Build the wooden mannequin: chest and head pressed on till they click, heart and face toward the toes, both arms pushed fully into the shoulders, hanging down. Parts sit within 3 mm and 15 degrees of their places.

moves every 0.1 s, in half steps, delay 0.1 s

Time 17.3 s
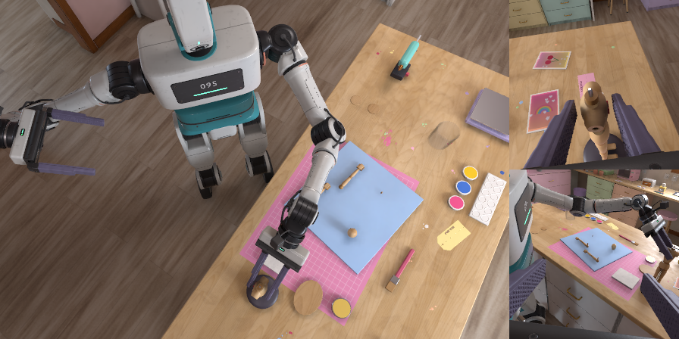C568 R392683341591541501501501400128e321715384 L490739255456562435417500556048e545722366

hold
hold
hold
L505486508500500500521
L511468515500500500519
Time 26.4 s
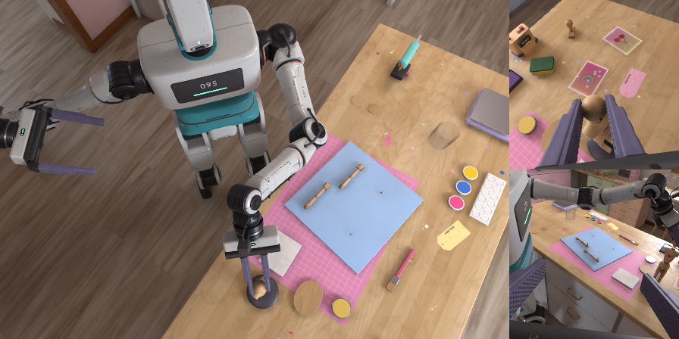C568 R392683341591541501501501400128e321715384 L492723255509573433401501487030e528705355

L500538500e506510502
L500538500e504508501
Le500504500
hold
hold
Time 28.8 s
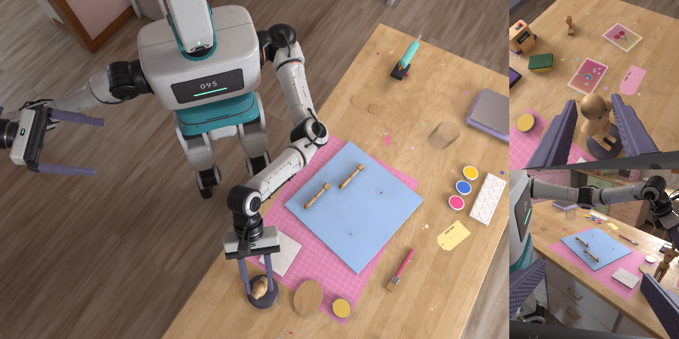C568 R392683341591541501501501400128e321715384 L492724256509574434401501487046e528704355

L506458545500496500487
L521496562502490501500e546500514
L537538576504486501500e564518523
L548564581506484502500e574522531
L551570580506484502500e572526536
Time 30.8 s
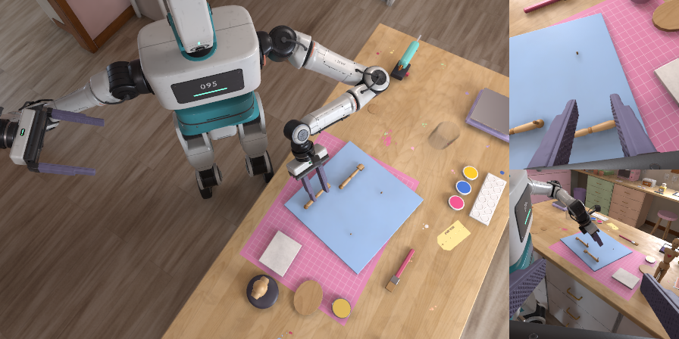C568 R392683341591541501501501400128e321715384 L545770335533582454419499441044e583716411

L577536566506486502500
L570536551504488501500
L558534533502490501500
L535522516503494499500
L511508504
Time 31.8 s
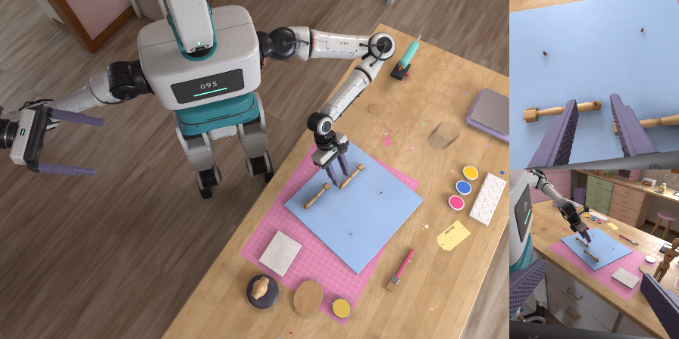C568 R392683341591541501501501400128e321715384 L566782351538584461428500430044e587708433

L512536485
L511530487
L508522490
hold
hold
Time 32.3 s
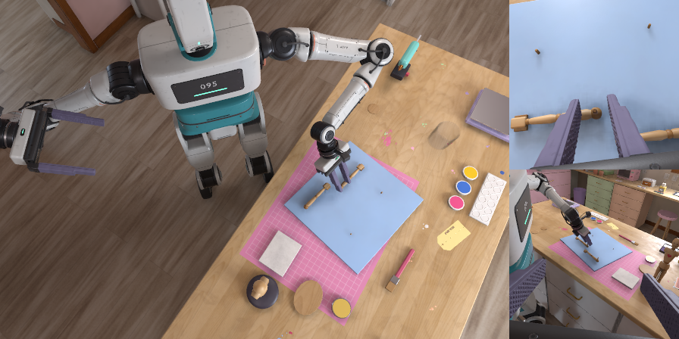C568 R392683341591541501501501400128e321715384 L569790347538584462428500430036e587711430

L500500500
L502500501500500500464
hold
hold
hold
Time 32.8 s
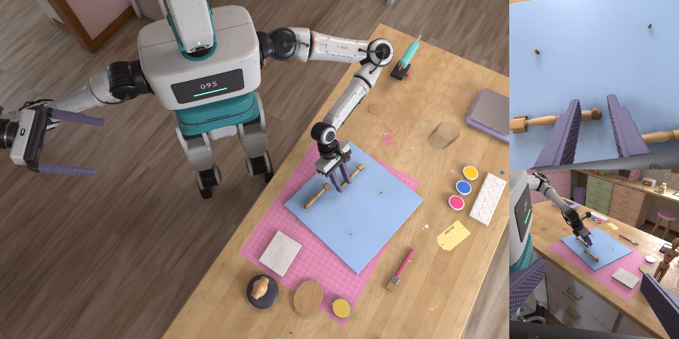C568 R392683341591541501501501400128e321715384 L569791347537584461428500430036e587711430

hold
hold
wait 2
L500492500
L500480500
L498468499
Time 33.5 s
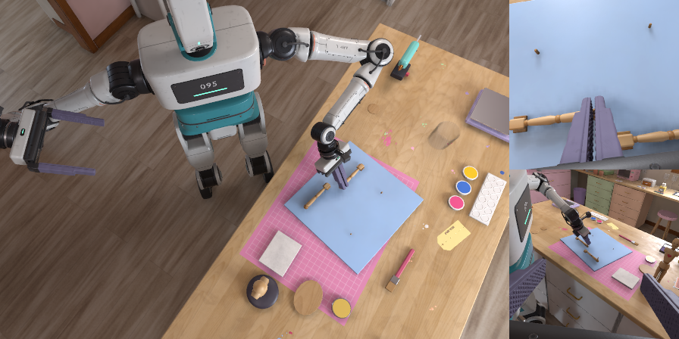C568 R392683341591541501501501400128e321715384 L569790347537584462428500430004e587711431

L498462499
L503470499
L500486500
hold
hold
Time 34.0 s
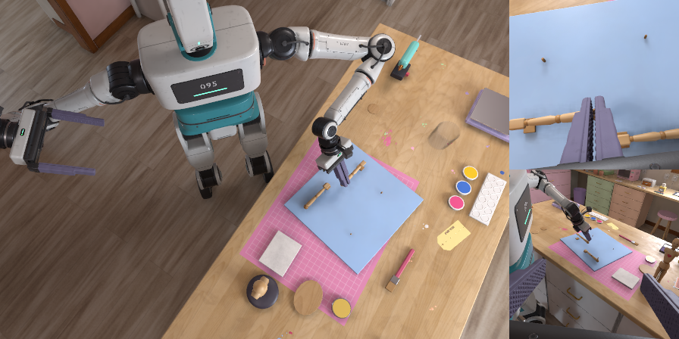C568 R392683341591541501501501400128e321715384 L569783347537584462428500430004e587708432

hold
R527516497500498496460 L496482499503506508500
R556532494500496489460 L489462496504512517500
R578544492501496485460 L476450491507516522500
R590552490502496484500 L462444487508520524500
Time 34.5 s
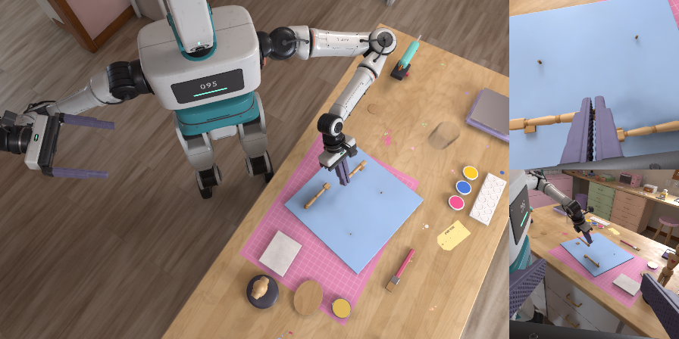C568 R400688340593536503503501400122e321718385 L567777347528588462425496434004e588705434

R595556487501496481460 L454444485509520527500
R595554487501496481460e508520507 L450448481509520527500
R597554488500494483467e503504499 L443450480509522527500
R597556488500494483500e501496487 L441452480509522527500
R592554488500496483500e505502476 L441456480508520529500
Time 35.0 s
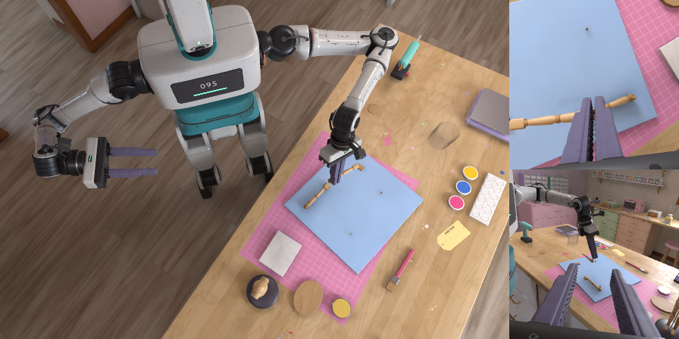C568 R427703337597520509509502400044e323724386 L553762342499594466416481450004e588702432

R590552488502498484500e520526465 L441458480509520527500e499504459
R591552486502498484500e541554454 L440458479509520527500
R593554487501496481500e556572455 L438458478509520527500
R595554487500496483500e569580460 L438458478509520527500
R597554488500496483500e579582466 L437458480509520527500
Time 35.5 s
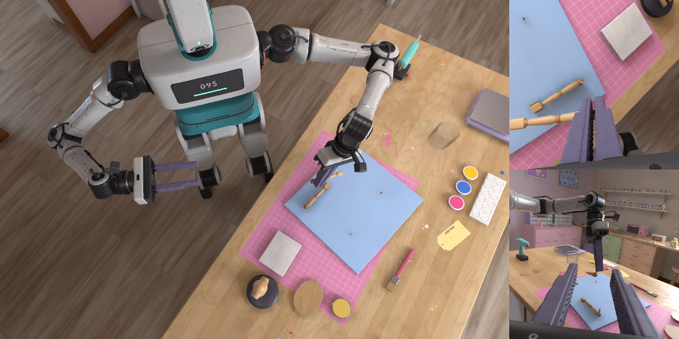C568 R452717334599504514514502401044e332734376 L537751336469592478415462464004e587704420

R596554490500496483500e587578474 L437460480509520527500
R596554490502496484500 L438460478507520526500
R599554489502496484500 L438458478507520526500
R599554489502496484500 L437460480509520527500
R598552491501496485500 L437460480509520527500
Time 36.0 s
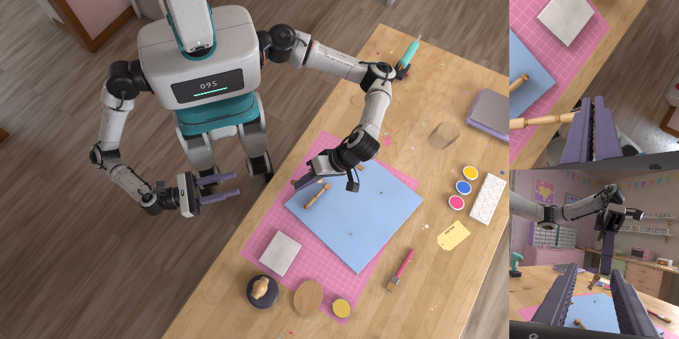C568 R478731331597486519519500402044e357755369 L519739330443582493421444476004e583707404

R595548492499496485500 L440460479507520526500
R588536495501496487500 L447464482506518524500
R573526500502498490500 L456472485505514519500
R544514502500500494500 L475482493504508512500
hold
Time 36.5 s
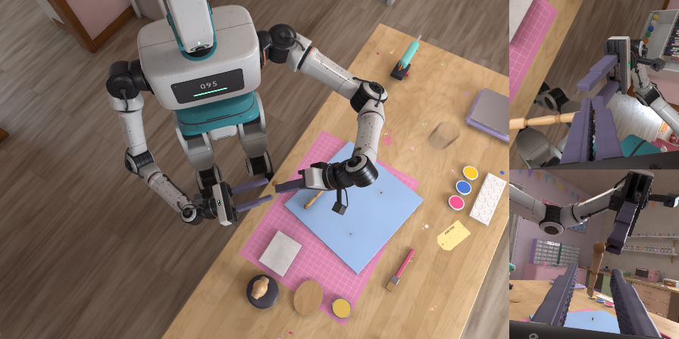C568 R501741330594473523523498403044e384765368 L505730325427568509431429484004e575709388

R501500498
L500502500
hold
hold
R514494503501500503488
R528490504503502503500
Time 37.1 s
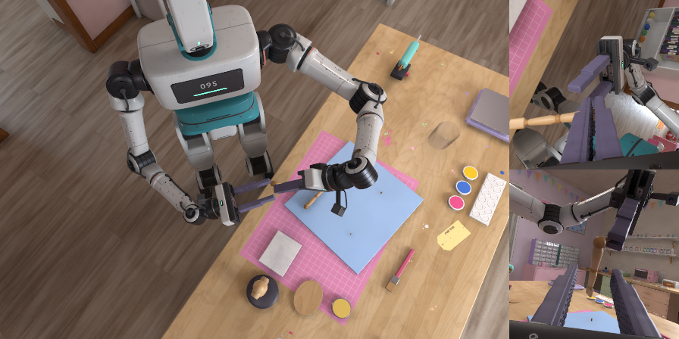C568 R502742330594474522523498403044e386765368 L505730325427567509432428484004e574709387

R532490506504502501500
R529492507504502501500
R528492506
R524494505
R515498501
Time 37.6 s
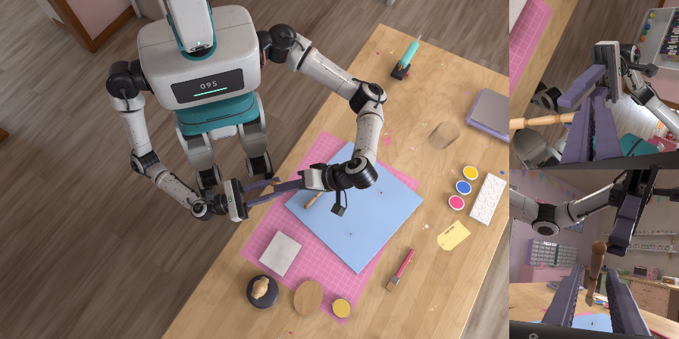C568 R510739332595475521522501402032e390765367 L505730325427567509432428484004e574709387

hold
hold
R499498502500500500468
hold
R500500500
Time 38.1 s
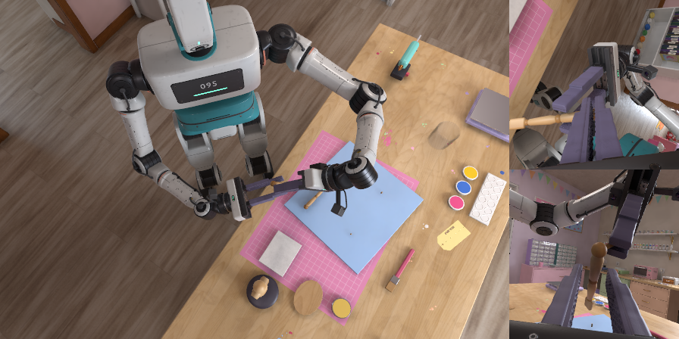C568 R512738332595475520521501402032e391765367 L505730325427567509432428484004e574709387

hold
hold
hold
L500500500500500500516
hold
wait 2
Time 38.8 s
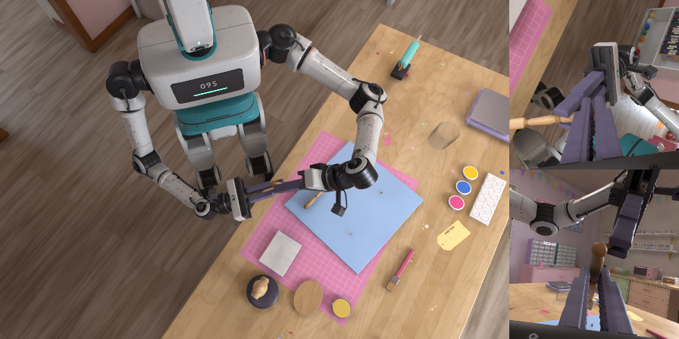C568 R512739332595475520521501402012e391765366 L505730325427567510432428484004e574709387

hold
hold
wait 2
L514488492
R500502500 L530476484500500500524
R499508497503508499500 L538474480497500497500
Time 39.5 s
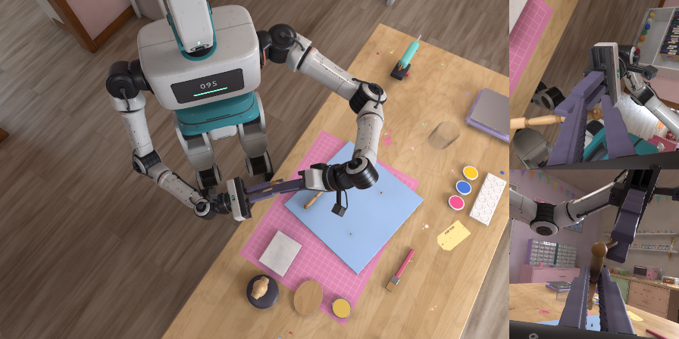C568 R512738332595475520521501402012e391765367 L506729325427567510432428484020e574709387

R498514493505516498500 L541482482492502493500
R502518479507524498500 L542500491487502489500
R510518463511532498500 L541520499484502485500
R512514453511536500500 L538536506482504485500
R509508448510538502500 L534542511482504485500
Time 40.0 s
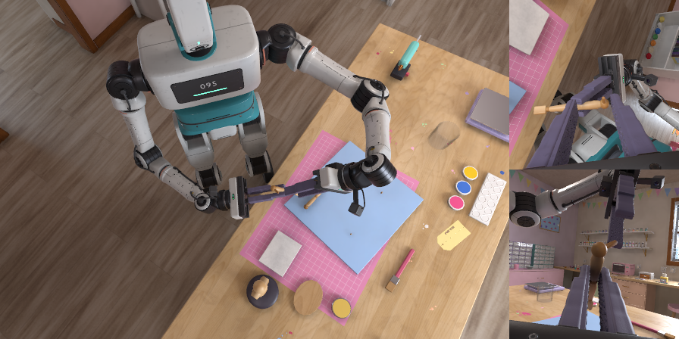C568 R512742327596473502504507400012e391768375 L517727321432574504426433491044e575705387

R508506445509538504500 L530544512482504485500
R506506446509538505500 L527546513482504485500
R504504446508538507500 L524548516483502483500
R501500447508536507500 L521548517483502483500
R498498450508534507500e451450387 L520546514482502485500
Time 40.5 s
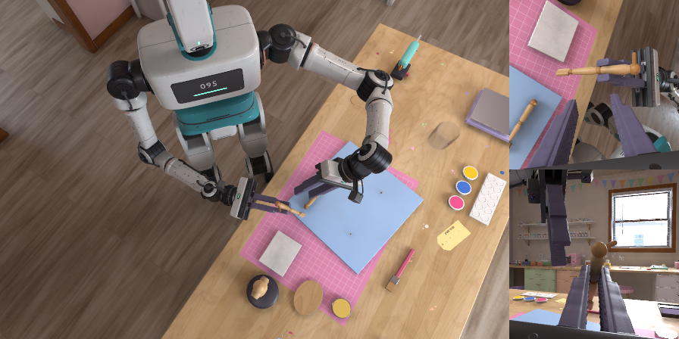C568 R515744313592478466469514406012e392769379 L525739325444583493417445504044e581708398

R493502450507532509500e461438380 L516542513484502487500
R490510447509532514500 L515542512484504485500
R492506448511532517500 L516546515484504485500
R492504448512532520500 L515548517482502485500
R492504450512532520500 L513548516482502485500
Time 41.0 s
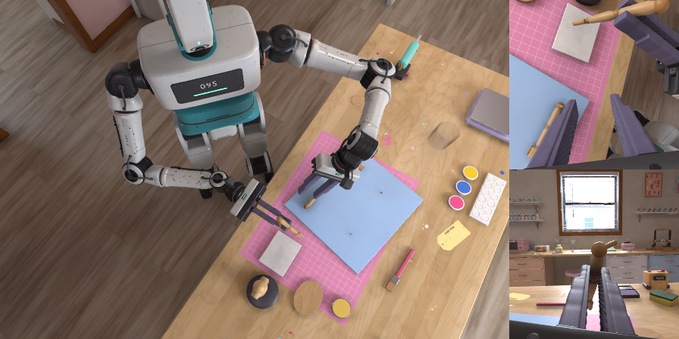C568 R513744299578491438440516421012e387757355 L530752329456588481410459514044e585709410

R489504451514532518500 L512546513482504485500
R486504452516532519500 L510546513482504485500
R486502454516530519500 L508546512482502485500
R485502456518528520500 L508546512484502485500
R482504457520528521500 L506544511484504485500
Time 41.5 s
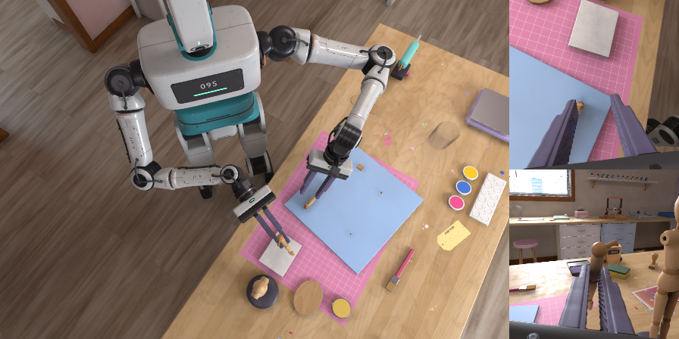C568 R510745286557512419418512444012e399751348 L533765332469589467406476522044e587709422

R482504459520526521500 L505544508484504485500
R478504462521526519500 L504544506484502485500
R478502464523526518500 L501544503484502487500
R477504470522524515500 L499538497485502488500
R480504475520520514500 L498532493487502489500
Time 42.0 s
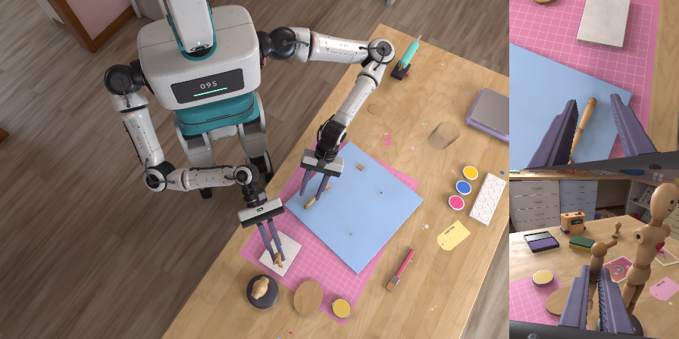C568 R505746274531538413405504468012e413743343 L534777334480587454404493528044e587710429

R485504483513514509500 L498520493492502493500
hold
hold
R500498500 L500500500
R495498496501498498500
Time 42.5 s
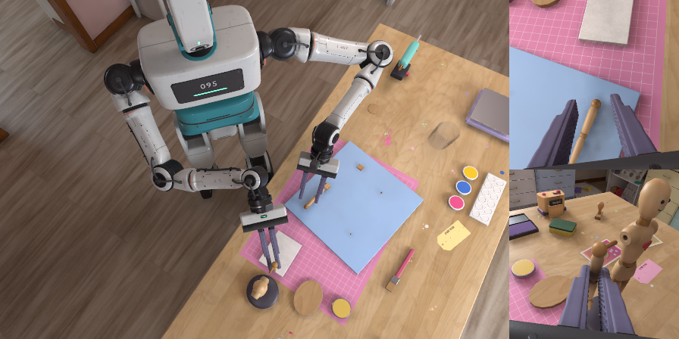C568 R502747271519548414402499479012e420738342 L534782333485585449404500529044e587712429

R491496490501498496500
R490496487
R492498488
R492498486
R491500486
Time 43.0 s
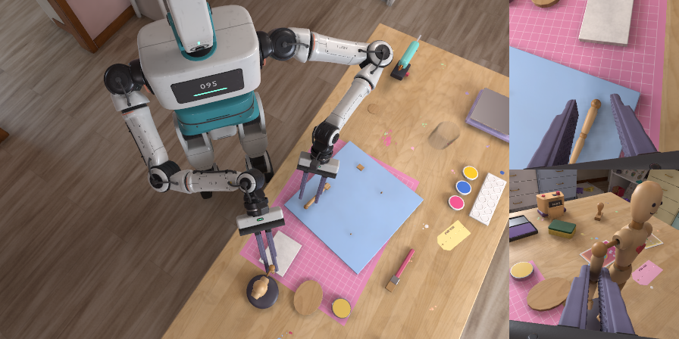C568 R500746269520549415403501478012e417739341 L534782333485585449404500529044e587712429

R491502486
R491502486
R491500486
R490500487
hold
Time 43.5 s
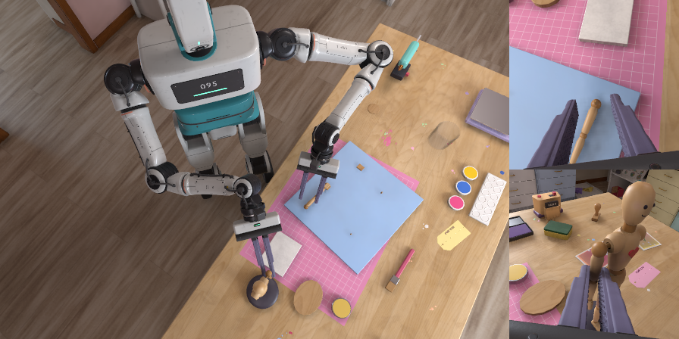C568 R498747265520549415403501478012e415738340 L534782333485585449404500529044e587712428

hold
hold
R498500499500500500514 L498512495500500500492
L495522490
R499500497 L494532483
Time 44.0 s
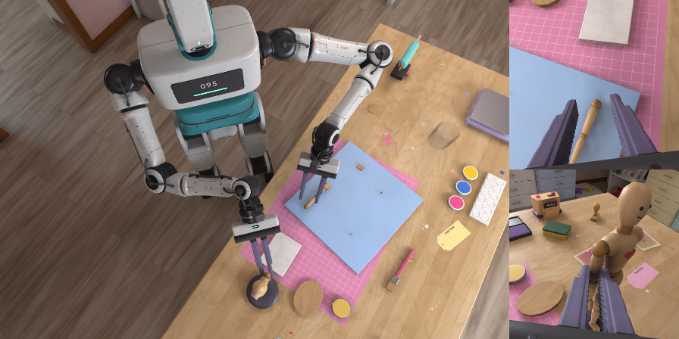C568 R497747264520549415403501477012e415738340 L534783333485585449404500529044e586713428

L495536481
L494530483
L496520488
L498512493
hold
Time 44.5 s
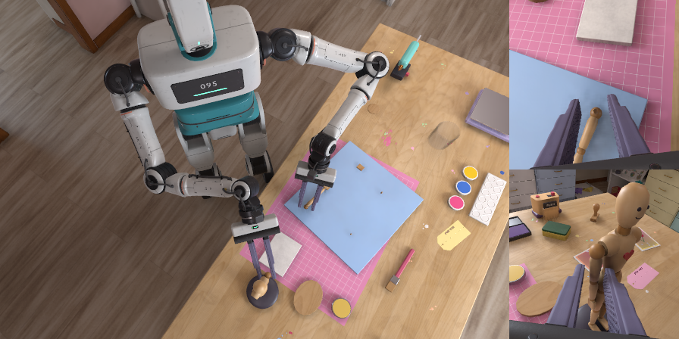C568 R497747264520549415403501478026e415738340 L532791328484585449404500529036e584719423

L500500500
L500500500500498500464
hold
hold
hold
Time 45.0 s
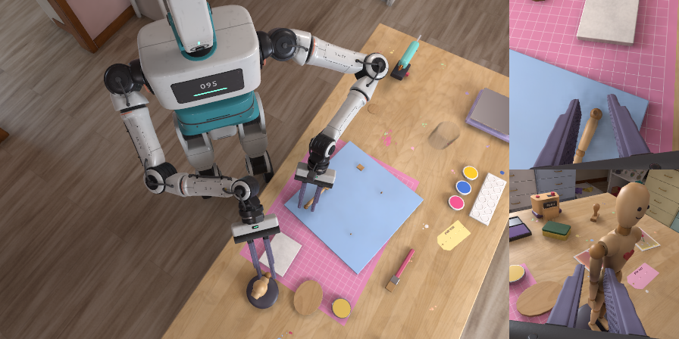C568 R497747264520549415403501477026e415738340 L532791328485585449404500528036e584719423

hold
hold
hold
hold
L500498500
L500486500
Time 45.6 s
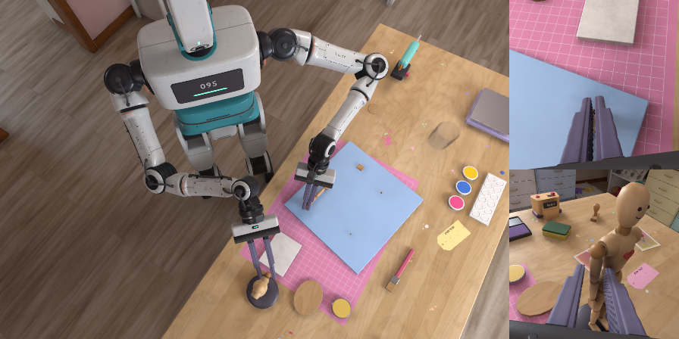C568 R497747264520549415403501477026e415738340 L532791328485585449404500528004e584719423

R499500504 L500474500e506482500
R495494519 L500470500
R493488536 L500472500
R493486540 L500478500
R493488534 L500484500
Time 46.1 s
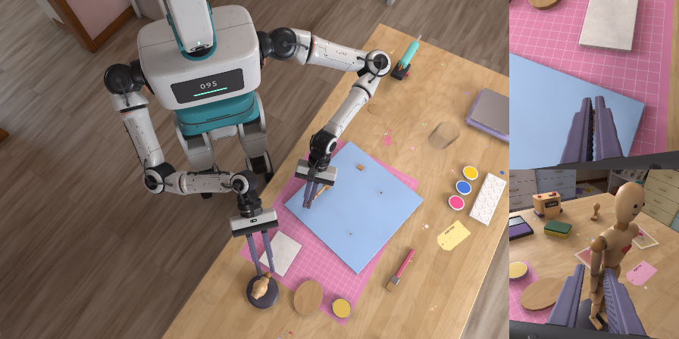C568 R496745269520548415403501477026e414739340 L532785328485585449404500528004e585716423

R495494519 L500492500
hold
hold
hold
R503494508498496493518 L500470496495504507500
R507490516496490483500 L498438489490506515500
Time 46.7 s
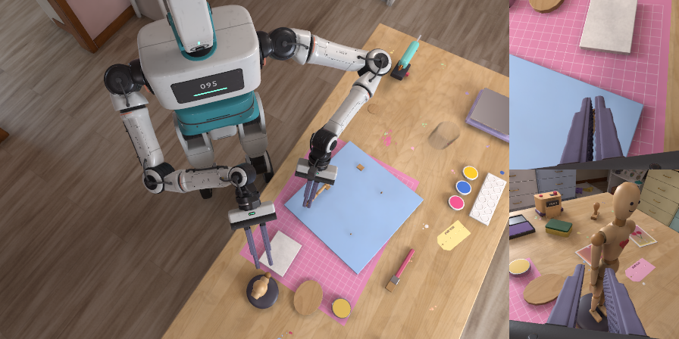C568 R495744272520549415403501477026e413740341 L532783328485585449404500528004e585715423

R507488522493486478500 L495412479484508520500
R508486524495484474500 L491398469480510524500
R506486528494482472500 L487392461479510526500
R506486530494480472500e448536525 L485392456479510526500
R504486529494482472500e449534527 L481392450477510526500
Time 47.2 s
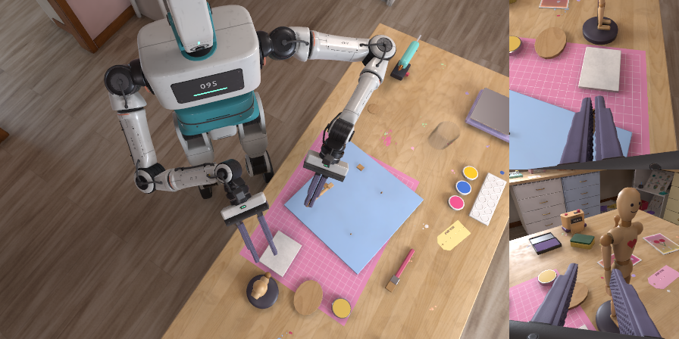C568 R497740279541538417409520464044e402747344 L530760321466572439408487537004e587707429

R503488531494482472500 L478394446477508526500
R500488532492482471500 L469400441477508526500
R499490532493482469500 L458408437477510527500
R499492532494482470500 L447420432478510528500
R497494531494482472500 L439432429479510526500e482532431
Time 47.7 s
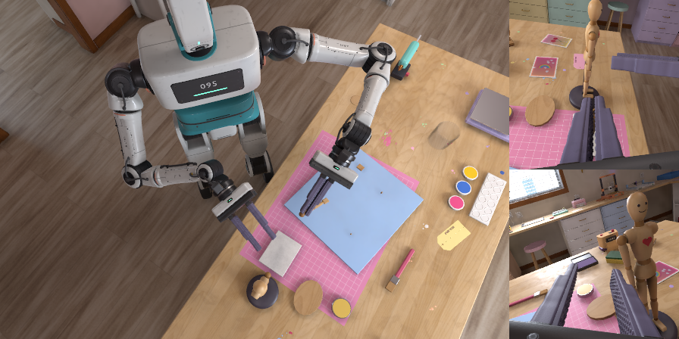C568 R497737287563519424425540448044e387755352 L523731306445547431417474549004e587710422

R493498529492482471500 L426454431477508526500e472542427
R493502525493482474500 L418476436478508524500
R499504515494484476500 L427498450481506521500
R506504502495488481500 L445510466487504516500
R506502500497494490500 L468512483492502510500
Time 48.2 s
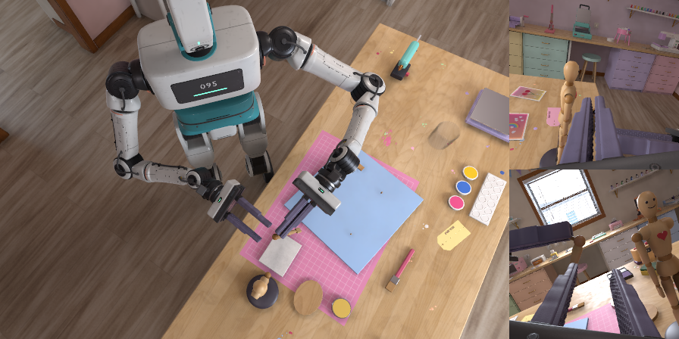C568 R496737294576497435447554435044e377761363 L503721288431519430428467562004e579723404

R502500501499498497500
hold
hold
R513498490503502499488
R524496482504502500500
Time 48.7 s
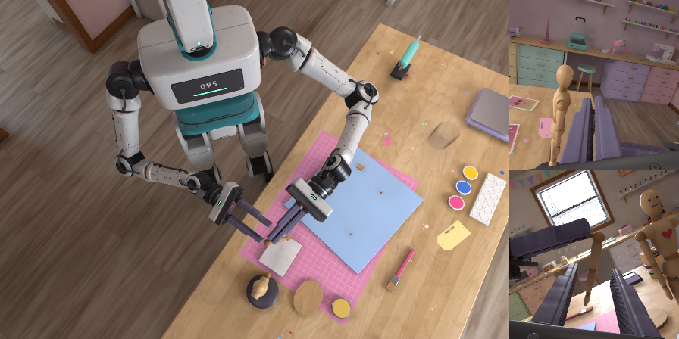C568 R496737294578493438451555432044e377762365 L499722286430513430430466563004e576727401

R528498478504502501500
R525498480
R522498481502500501500
R519498484
R512500492
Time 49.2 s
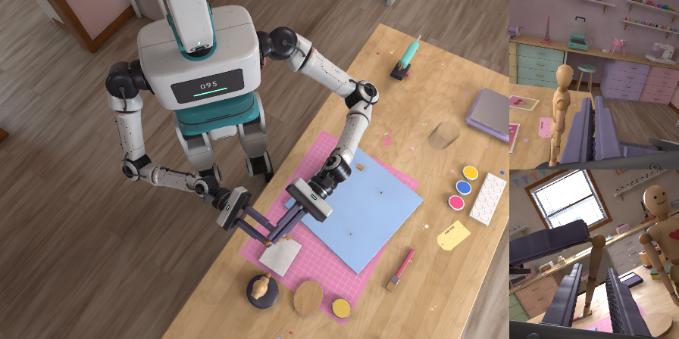C568 R503736289577494437450557434032e385760360 L499722286430514430430466563004e576727401

hold
R500500500
R498500499500500500468
hold
R500500500
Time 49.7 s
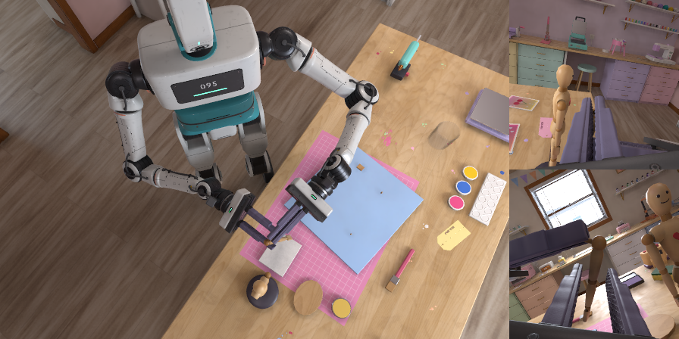C568 R505736288577495437450557434032e386760359 L499722286430514430430466563004e576727401

hold
hold
hold
L500500500500500500516
hold
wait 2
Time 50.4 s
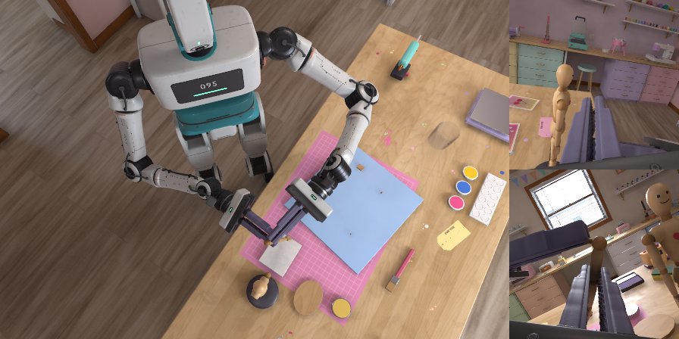C568 R505736288577495437450557434012e386760359 L499722286430514430430466563010e576727401

hold
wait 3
L515492512
R496500499 L528484522
R482504497498496506500 L535480526
R462508494496492511500 L535482526
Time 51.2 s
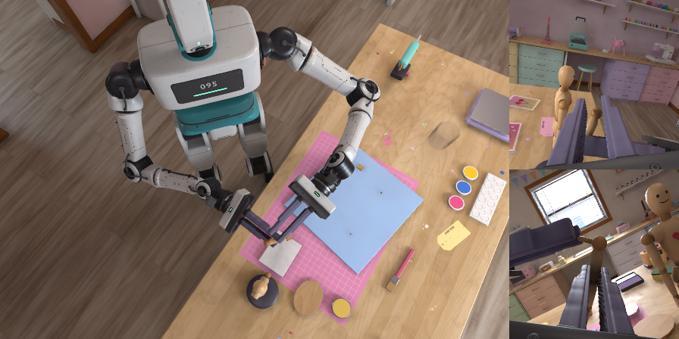C568 R504736288577495437450557435012e386760359 L502720289430514430430466563020e577726404

R437512486493484519500 L531488525500502500500
R418514475492478527500 L531490520
R416516457490476531500 L529492520
R426516441490478531500 L526492521
R439516429492480527500 L524494522
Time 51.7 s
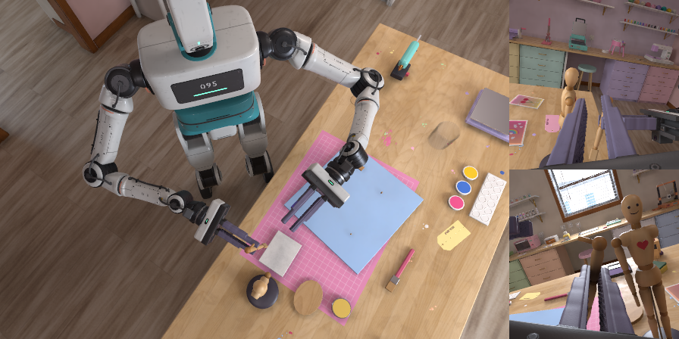C568 R487739282586506449451542423012e360738346 L511717295430514430431466564020e581724412

R451514421493482525500 L524492522
R464514415492480527500 L522490521
R474514406490480531500 L520488525
R485514406490480531500 L518486526
R498514416492482527500 L514486525
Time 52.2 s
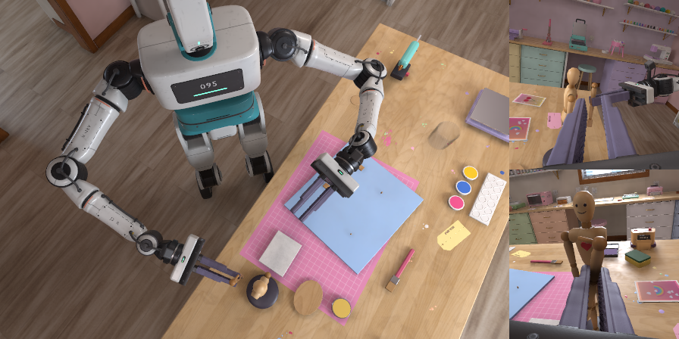C568 R476743260590524465459523412012e361704331 L517714302430514430431466564020e583721420

R507514426491486524500 L509488521
R521512450491488522500 L504486519
R533510476493490519500 L500486517
R527506491496494511500 L498490512
hold
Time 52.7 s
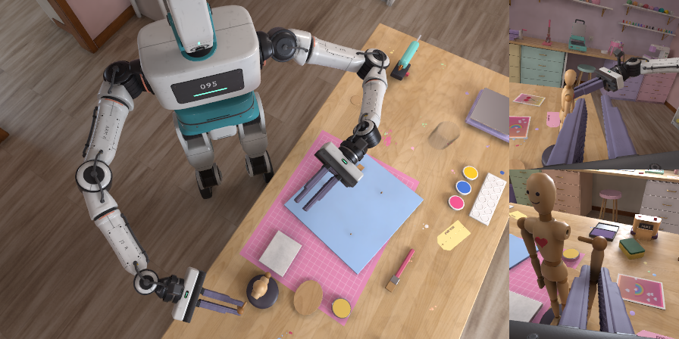C568 R479747244588541476470509405012e386697324 L520710307430514430431466564020e585717426

hold
hold
R504500506499500502500
R508498512
R509498514
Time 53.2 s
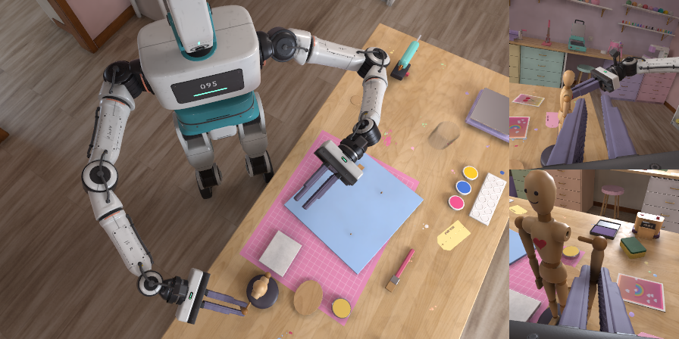C568 R481747244587543476471507405012e388697324 L519710308429514430431466564020e585717426

R509498514
R508498512
R508500512
R509502514
R511502517
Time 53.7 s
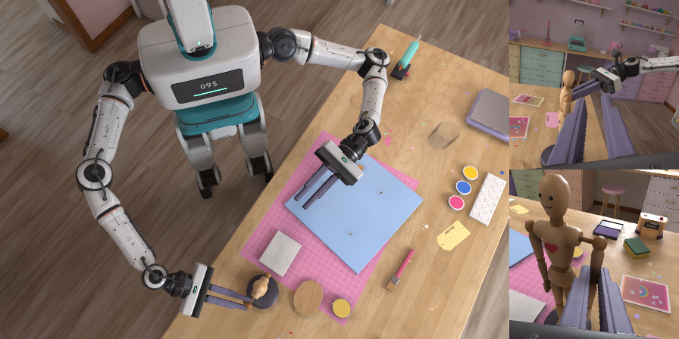C568 R483747248587543476470507405012e386695324 L519710308429514430431466564020e585717426

R509500514
R508502514
R503502508
hold
hold
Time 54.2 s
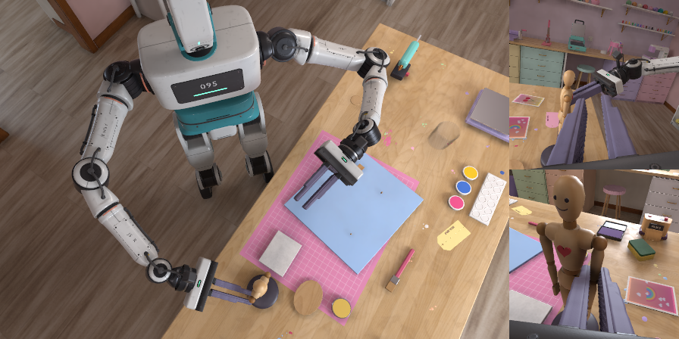C568 R486747251587543476470507405012e384694324 L519710308429514430431466564020e585717426

R502502501499500502510
R501502503499500502509
hold
R500500500
R492496499
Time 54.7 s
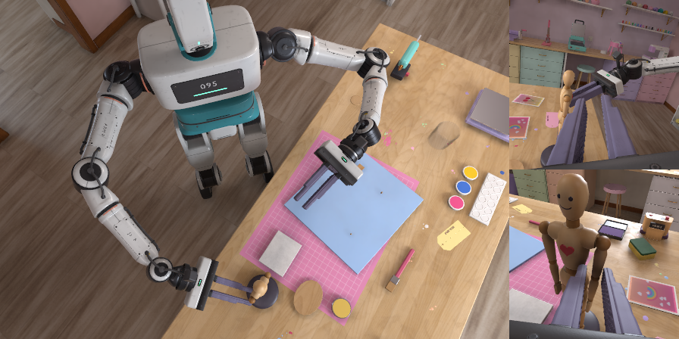C568 R486747252587544476470507405021e384694324 L519710308429514430431466564020e585717426

R477492504
R460488508
R452484514
R445482515
R433480517
